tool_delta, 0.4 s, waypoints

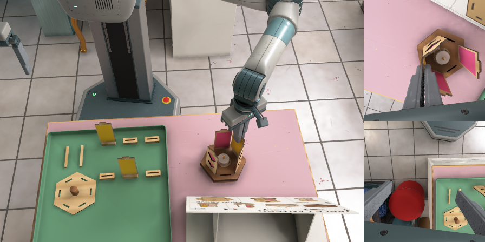R -530 906 795, 0 100 0, 99 0 -11, 128. L 169 1084 659, 1 100 0, -83 0 -56, 3. Base. Camera 2055, -1 83 55, 100 1 0

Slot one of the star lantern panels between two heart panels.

R500499501500500500500 L500500508500499500497 B500499500
